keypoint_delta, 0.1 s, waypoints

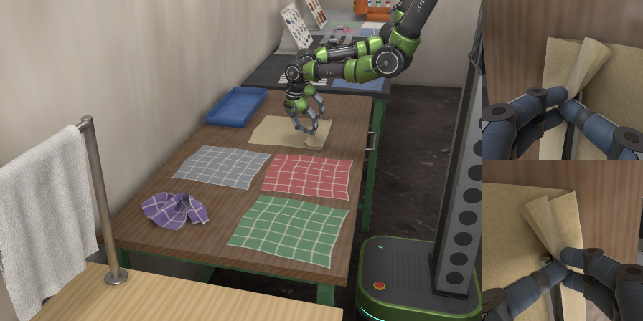R 295 696 1790, 51 85 -15, 81 -53 -24, 0, tips 0 -5 142, 12 7 144, -12 5 144. L 246 696 1628, 51 85 -15, -81 53 24, 0, tips 0 6 145, 12 -4 146, -12 -5 146. Base. Camera 1585, -1 45 89, 100 3 0

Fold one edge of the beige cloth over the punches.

R482517506507495497506493498t500517491i500485493m500487493 L481517505509496498508495498t500474484i500519489m500520489 B500500500
